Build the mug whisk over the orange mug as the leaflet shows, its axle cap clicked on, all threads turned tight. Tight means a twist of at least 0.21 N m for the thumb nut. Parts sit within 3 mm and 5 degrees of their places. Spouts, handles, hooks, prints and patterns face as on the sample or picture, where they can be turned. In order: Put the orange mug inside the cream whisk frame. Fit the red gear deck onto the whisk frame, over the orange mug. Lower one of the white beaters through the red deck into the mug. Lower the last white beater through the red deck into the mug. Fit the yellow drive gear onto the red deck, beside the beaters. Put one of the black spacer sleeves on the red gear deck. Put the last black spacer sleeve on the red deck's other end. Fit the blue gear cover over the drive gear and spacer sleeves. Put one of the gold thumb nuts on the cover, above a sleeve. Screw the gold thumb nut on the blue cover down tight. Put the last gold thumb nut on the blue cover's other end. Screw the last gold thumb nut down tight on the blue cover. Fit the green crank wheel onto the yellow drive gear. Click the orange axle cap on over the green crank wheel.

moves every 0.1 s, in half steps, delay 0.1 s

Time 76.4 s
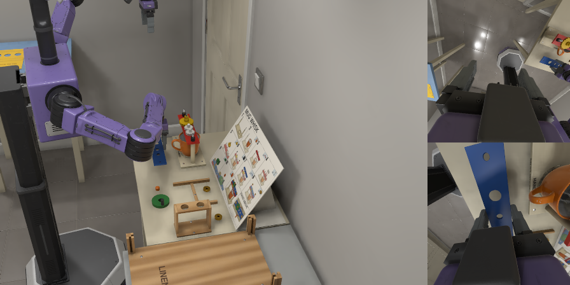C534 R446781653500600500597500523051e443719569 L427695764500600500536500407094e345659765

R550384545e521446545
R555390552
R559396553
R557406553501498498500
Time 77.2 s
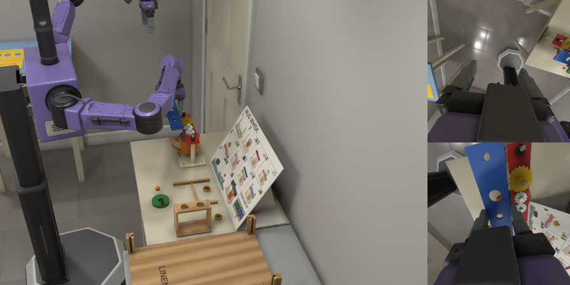C534 R463750668500600500597500524051e449703585 L427695764500600500536500407094e345659765

R505518502
hold
hold
hold
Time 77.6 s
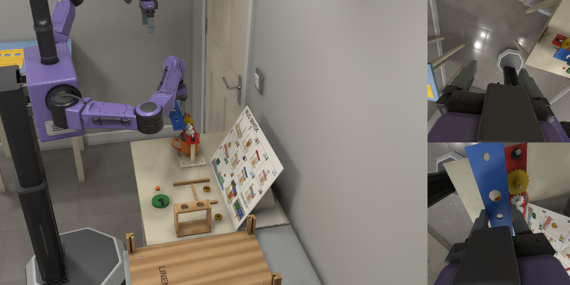C534 R464752669500600500597500524051e450704587 L427695764500600500536500407094e345658765

hold
R510500502
R523500506
R546500510
R563500516e504510530
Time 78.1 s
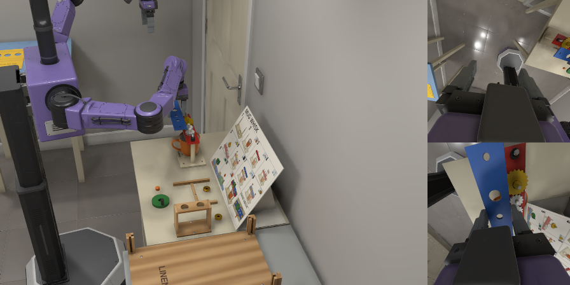C534 R466752670500600500597500524051e450704587 L427695764500600500536500407094e345658765

R563504516
R553512513
R532520508
R516524503
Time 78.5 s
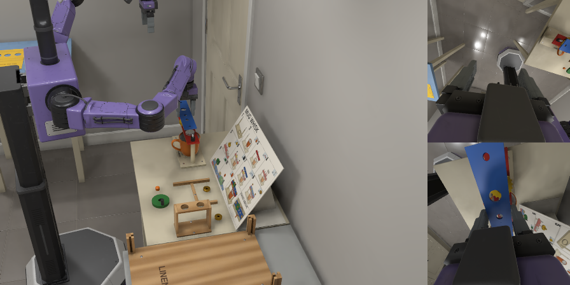C534 R475753672499600500597501524051e450705592 L427695764500600500536500407094e345659765

R504524502
R500522500
R500514500
R500508500
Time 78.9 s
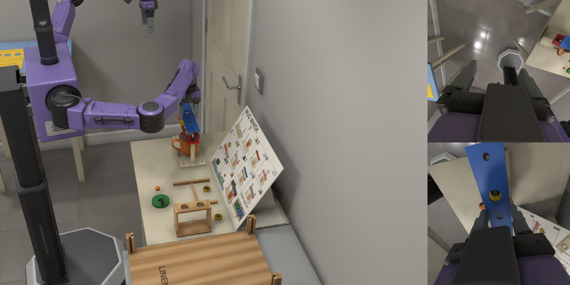C534 R478757673500600500597500524051e450707593 L427695764500600500536500407094e345659765

R501508498
R498512499
R498518499
R498520499
